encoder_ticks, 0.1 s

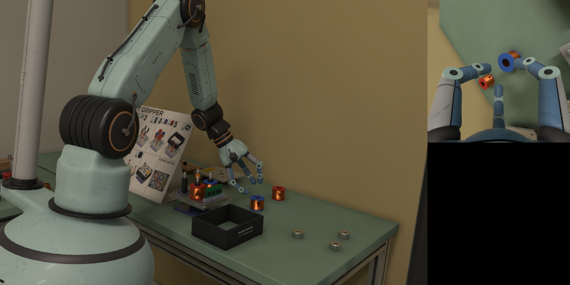R joints -16 32 113 -75 38 -23, 503 1 83, 35 -49 -80, -13 82 -56, 48, tips 0 -23 144, 32 18 147, -32 18 147. Torso joints 268. Base. Camera -478 -728 472, 72 66 -22, 68 -73 5
1869,2413,3337,1194,2484,1791,48,0,-23,144,32,18,147,-32,18,147,268,0,0,2048

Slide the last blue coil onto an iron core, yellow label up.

1913,2395,3310,1358,2418,1757,57,0,-36,147,32,18,147,-32,18,147,268,0,0,2048
